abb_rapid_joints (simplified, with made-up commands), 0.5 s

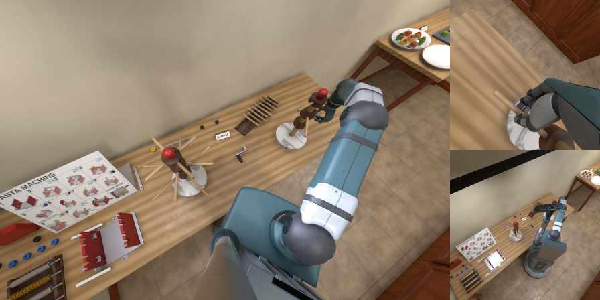R joints 3 66 55 59 122, 739 -17 1010, 34 49 -80, -46 -65 -60, 7, tips 16 35 124, 24 57 125, 7 58 125. Torso joints 807. Base. Camera -5 200 1737, 38 19 -90, 45 -89 0
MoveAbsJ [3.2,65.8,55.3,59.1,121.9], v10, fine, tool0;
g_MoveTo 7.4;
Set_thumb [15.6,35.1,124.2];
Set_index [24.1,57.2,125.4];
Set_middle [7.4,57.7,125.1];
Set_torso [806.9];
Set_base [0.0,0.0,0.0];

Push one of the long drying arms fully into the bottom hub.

g_MoveTo 16.5;
Set_thumb [15.7,30.5,124.3];
Set_index [24.7,62.4,125.3];
Set_middle [6.8,62.3,125.1];
